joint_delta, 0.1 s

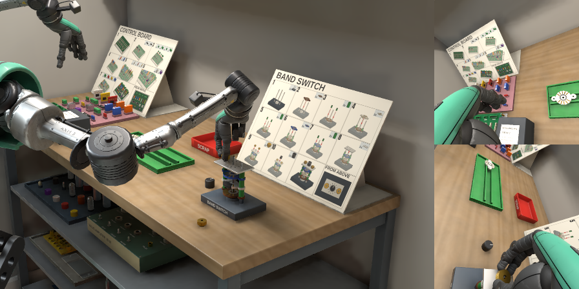R joints -35 71 69 80 104 -91 -58, 348 -617 974, -1 0 -100, 83 56 -1, 13, tips 18 34 124, 24 60 124, 6 62 125, -10 40 59, -21 40 53. L joints 121 13 -81 90 -105 95 -105, 506 -67 1128, 0 0 -100, -100 0 0, 96, tips 15 12 123, 21 -106 124, 4 -106 125, -13 -107 122, -28 -104 102. Torso joints 212. Base. Camera -989 -1151 1525, 87 36 -34, 39 -92 1

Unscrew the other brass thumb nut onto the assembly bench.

R473474531547467542593502t499499500i500502500m500502500r500500502l500501501 L500500500500500501500500 B500500500
